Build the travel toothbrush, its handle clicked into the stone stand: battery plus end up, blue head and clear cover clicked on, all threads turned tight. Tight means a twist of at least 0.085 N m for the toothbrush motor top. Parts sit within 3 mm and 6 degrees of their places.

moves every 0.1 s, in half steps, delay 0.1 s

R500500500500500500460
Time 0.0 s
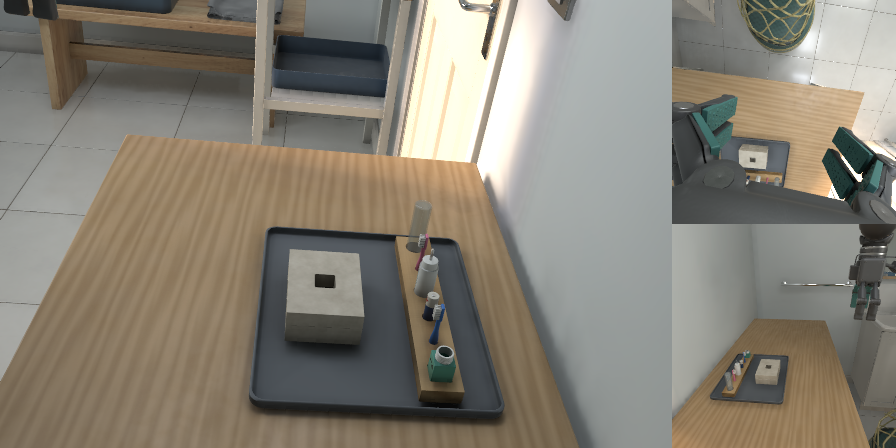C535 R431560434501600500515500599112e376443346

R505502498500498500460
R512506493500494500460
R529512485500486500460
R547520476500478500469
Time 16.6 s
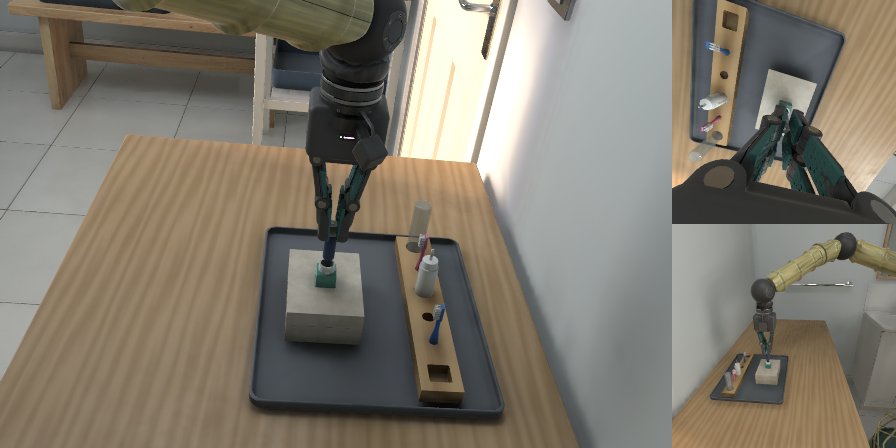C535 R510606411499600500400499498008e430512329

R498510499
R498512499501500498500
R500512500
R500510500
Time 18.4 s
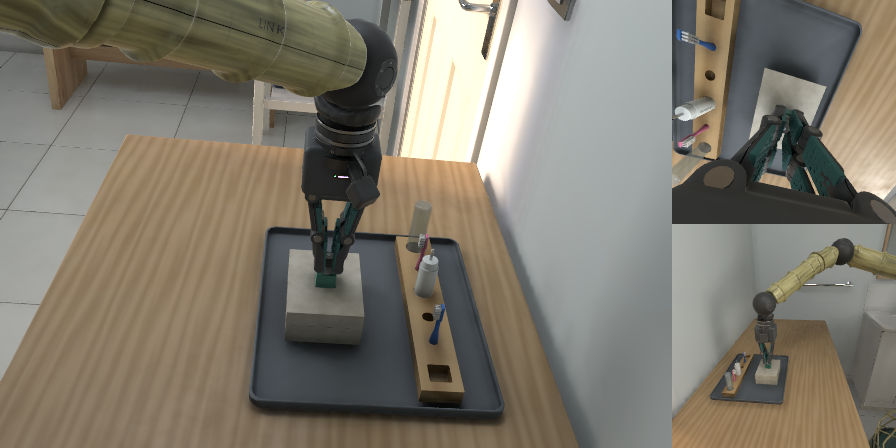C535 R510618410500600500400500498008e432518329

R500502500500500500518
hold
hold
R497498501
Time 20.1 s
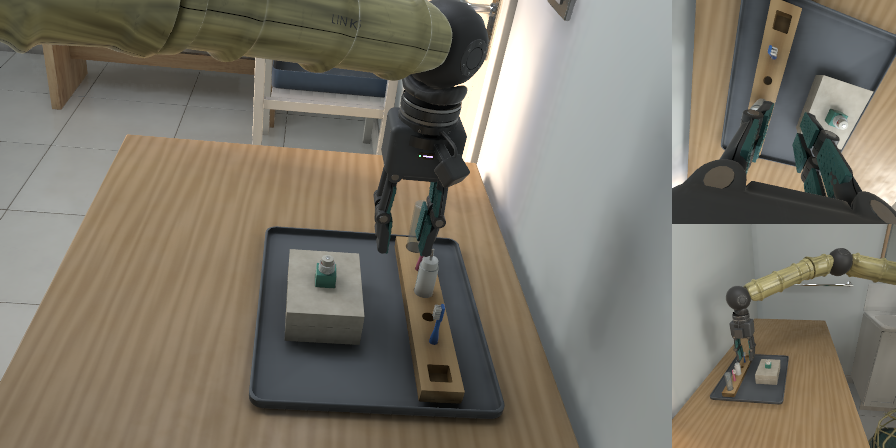C535 R534612416499600500400499497038e437530350

R532502507
R517502501
hold
R502498501
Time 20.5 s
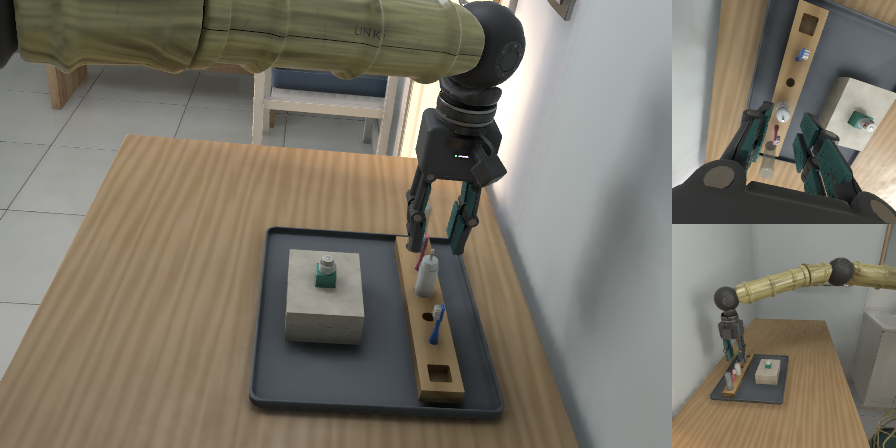C535 R542612417500600500400500497038e437538361

R499500502500500500500
hold
hold
hold
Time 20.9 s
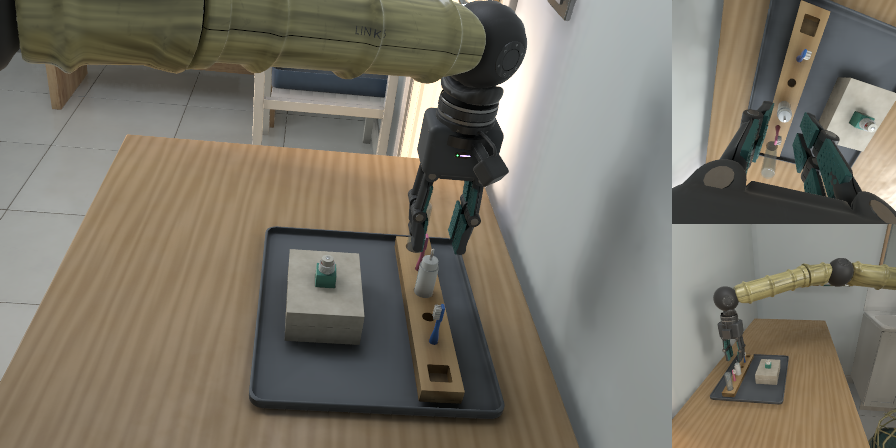C535 R542612417500600500400500497038e437538361

hold
R500504500
R500514500
R498532499
R498548499
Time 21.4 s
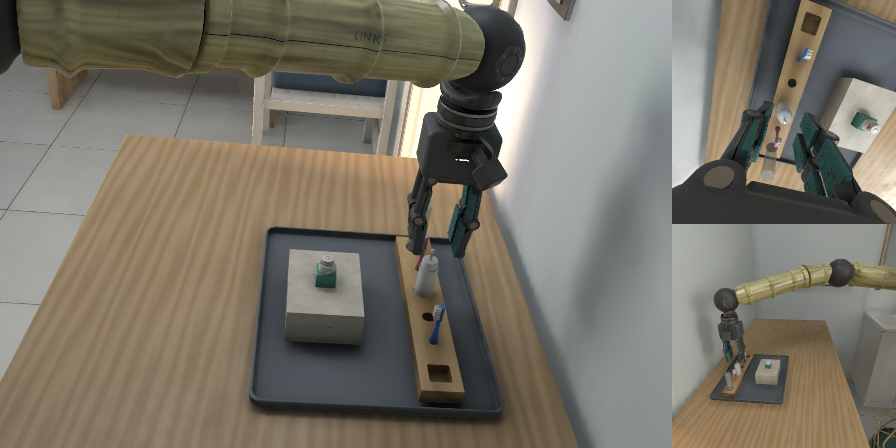C535 R542614417500600500400500497038e438539361

R498560499
R499562502e501538498
R499552502
R498538499
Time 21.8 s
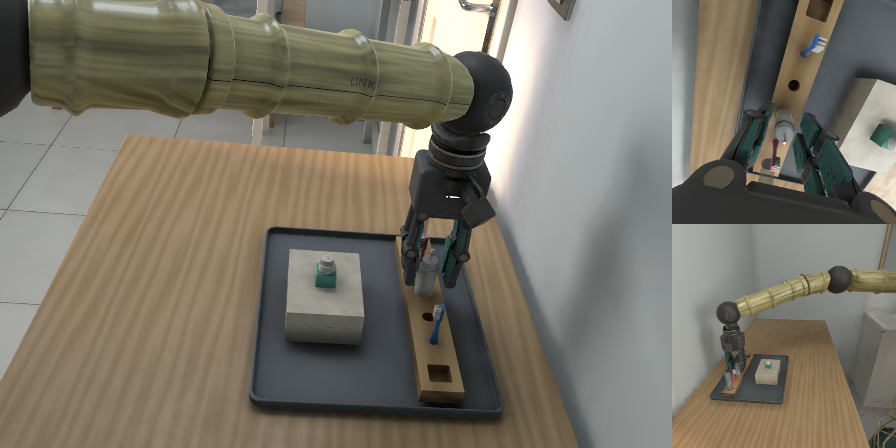C535 R542627418500600500400500497038e438546361

R498522499
R500508500
R500502500
hold
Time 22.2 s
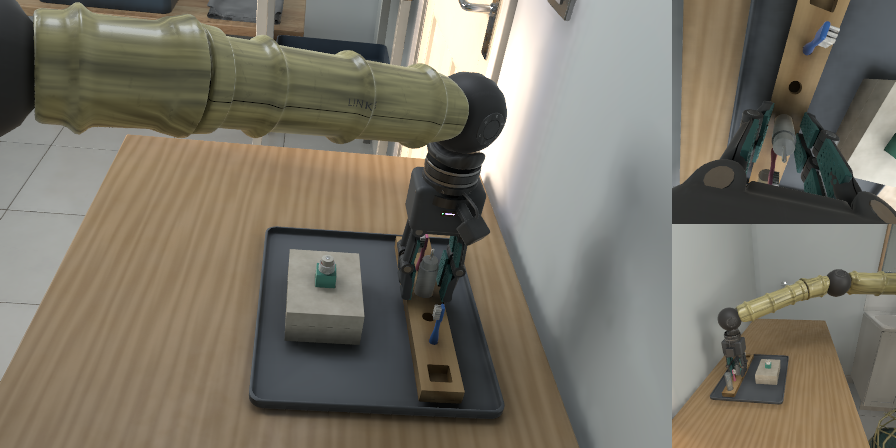C535 R542631417500600500400500497038e438549362

hold
R500498500500500500462
hold
hold
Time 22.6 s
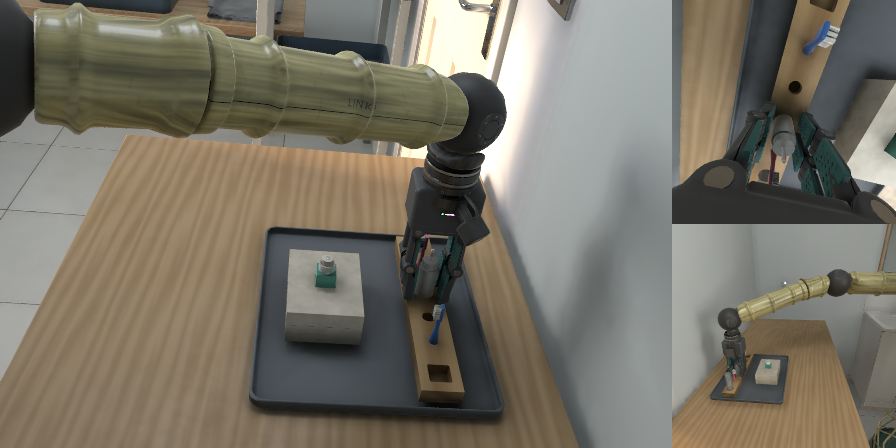C535 R542631417500600500400500497023e438549362

R500500500
hold
hold
R500492500
R500482500
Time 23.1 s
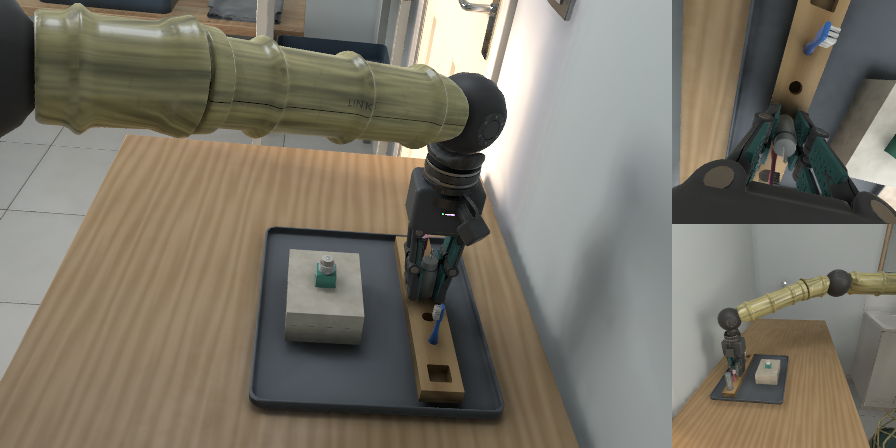C535 R542631417500600500400500497021e438549362

R498460499
R493440501
R470430499
R444430497e491414427
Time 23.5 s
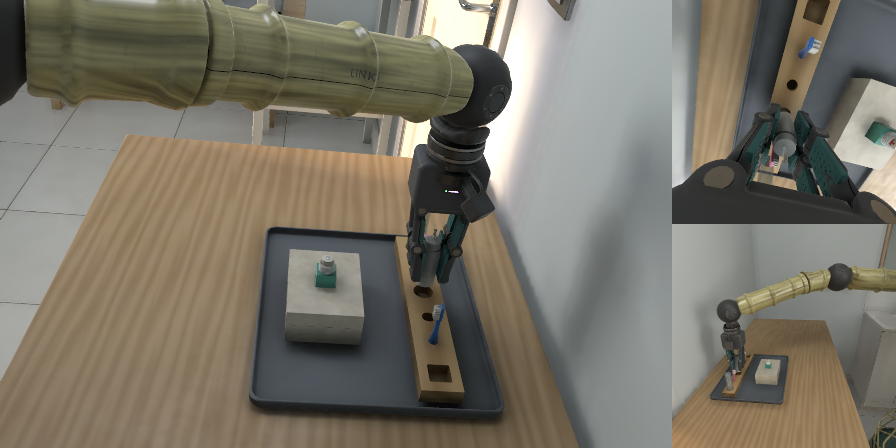C535 R541622418500600500400500497021e438543360

R426438489502498501500e487412412
R415454484501494503500e481418415
R410472479501492503500e478430416
R414488477501492503500e479446423
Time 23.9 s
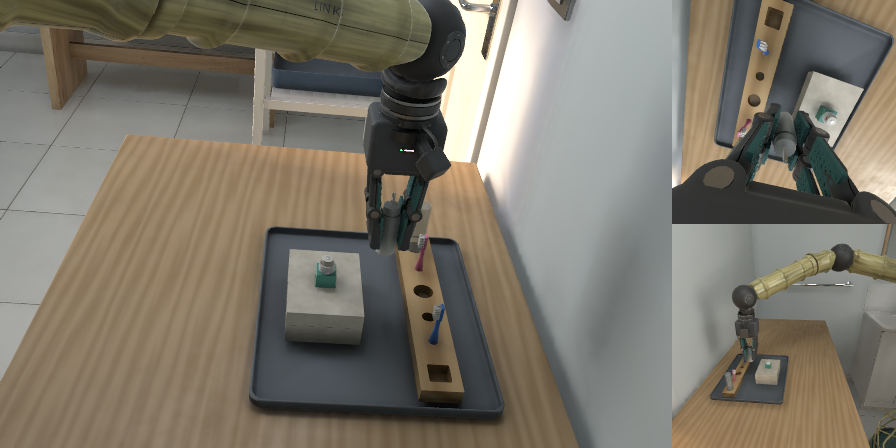C535 R524610415501600500400501494021e435524343

R431498478501492503500e482464440
R450502485501494503500e488478461
R469504492
R486502498499498502500
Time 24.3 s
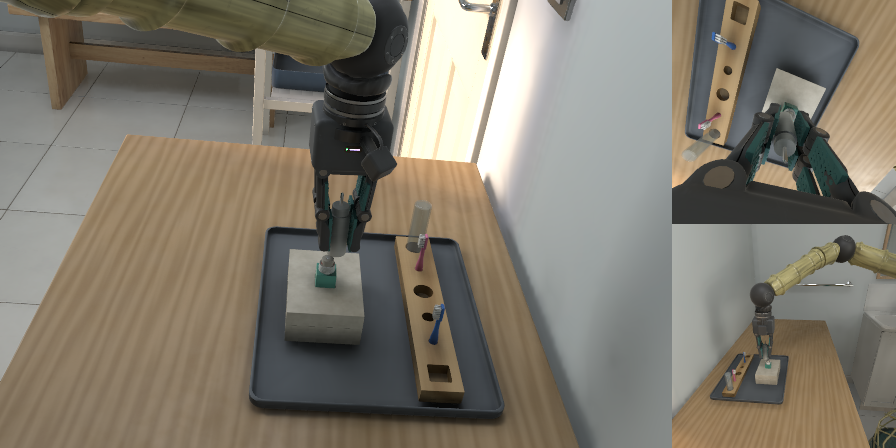C535 R511610411501600500401501489021e431515330

R494502499
hold
hold
hold
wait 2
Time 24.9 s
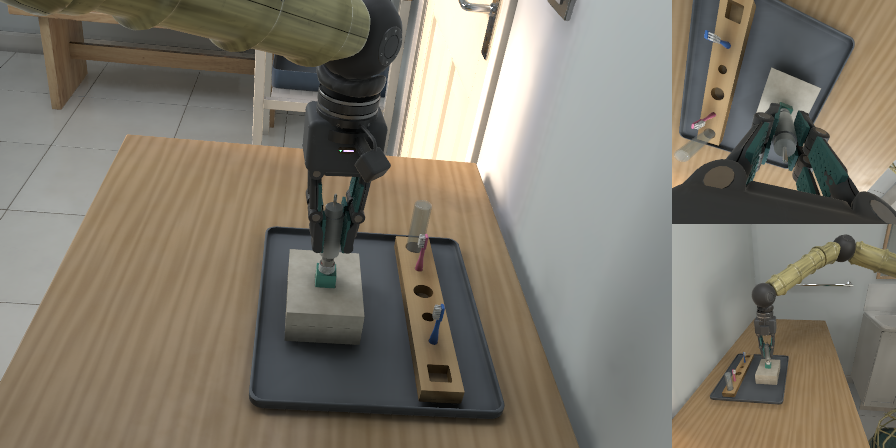C535 R510610410500600500401500489021e431514329

hold
R500502500
R499506502
R499510502
R500512500
R500512500
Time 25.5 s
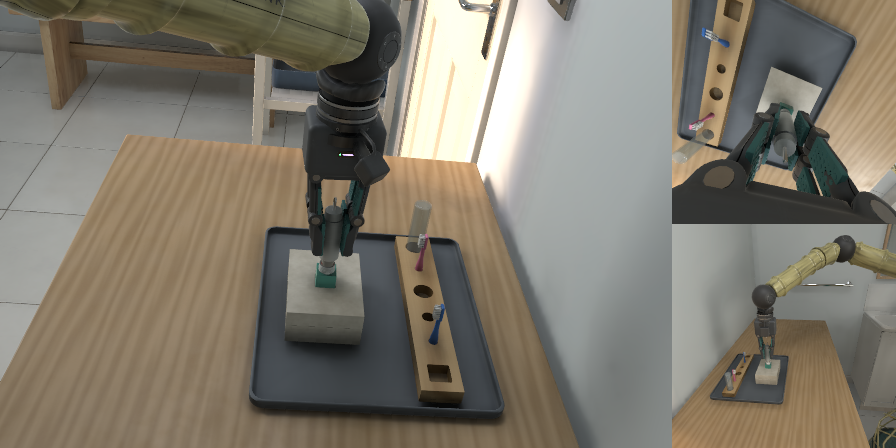C535 R510612411500600500401500489021e431515329

R500510500
R500510500
R500510500
R497510501
